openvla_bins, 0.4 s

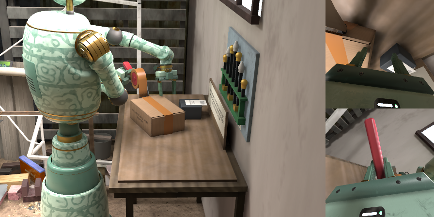R -168 -205 2309, 65 -39 65, 18 -76 -63, 22. L 26 -85 2214, 6 98 19, 88 -14 45, 70. Base. Camera 1693, 2 -92 -38

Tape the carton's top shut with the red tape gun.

128 130 128 127 130 127 0 128 128 128 128 128 128 162 128 128 128
